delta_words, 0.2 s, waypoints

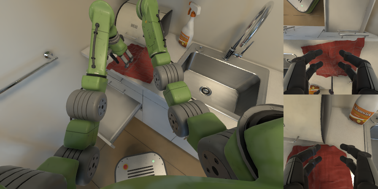R 83 423 700, 24 83 51, 91 0 -42, 50, tips 19 -33 147, 18 33 147, -18 33 147, -18 -34 147. L -99 428 491, 14 97 20, -82 0 58, 42, tips 18 29 147, 18 -29 147, -18 -29 146, -18 29 147. Camera 1467, 0 84 54, 100 0 0

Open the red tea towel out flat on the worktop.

R down 1 tipaway 0 open 1t500500500i500500500m500499500r500501500 L right 0 tipaway 0 open 1t500500500i500500500m500499500r500500500
